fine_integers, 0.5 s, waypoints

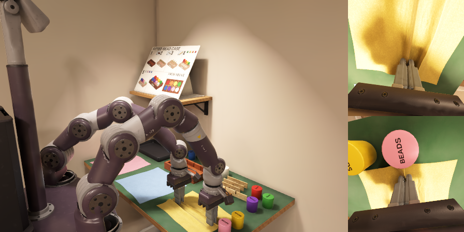R 440 -285 13, 0 0 -100, -100 0 0, 4. L 440 -107 14, 1 0 -100, -100 0 -1, 5. Base. Camera -188 -829 613, 62 75 -24, 77 -64 0
44008,-28543,1346,-22173,22235,76,446,44010,-10710,1361,-22183,22203,-126,494,0,0,0

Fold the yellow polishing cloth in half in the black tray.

43897,-28578,1237,-22178,22232,63,65,44020,-10675,1367,-22175,22217,-90,0,-1,3,1
